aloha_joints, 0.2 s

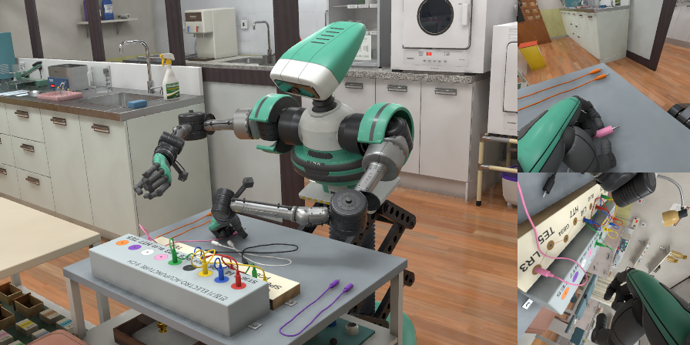R joints 93 76 -73 118 61 -27 -46, 646 -231 175, 89 -17 -43, 18 98 -1, 12, tips 17 28 106, 18 66 107, 7 43 74, -10 40 66, -22 39 59. L joints 79 10 -72 81 104 -81 -27, 385 -123 -4, -52 10 -85, 20 98 0, 8, tips 18 -30 106, 18 -63 107, 7 -44 75, -10 -40 66, -22 -39 59. Torso joints 113. Base. Camera 1573 1043 676, -71 -64 -28, -66 75 -5
[1.371, 0.168, -1.262, 1.410, 1.819, -1.411, -0.478, 0.09, 0.018, -0.030, 0.106, 0.018, -0.063, 0.107, 0.007, -0.044, 0.075, -0.010, -0.040, 0.066, -0.022, -0.039, 0.059, 1.618, 1.321, -1.270, 2.061, 1.061, -0.475, -0.802, 0.12, 0.017, 0.028, 0.106, 0.018, 0.066, 0.107, 0.007, 0.043, 0.074, -0.010, 0.040, 0.066, -0.022, 0.039, 0.059, 0.113, 0.000, 0.000, 0.000]

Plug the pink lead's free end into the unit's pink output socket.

[1.367, 0.168, -1.265, 1.408, 1.816, -1.409, -0.479, 0.03, 0.017, -0.035, 0.107, 0.018, -0.059, 0.108, 0.007, -0.044, 0.075, -0.010, -0.040, 0.066, -0.021, -0.039, 0.060, 1.619, 1.321, -1.270, 2.060, 1.064, -0.475, -0.804, 0.13, 0.017, 0.028, 0.106, 0.019, 0.067, 0.107, 0.007, 0.044, 0.074, -0.010, 0.040, 0.066, -0.021, 0.039, 0.059, 0.112, 0.000, 0.000, 0.000]
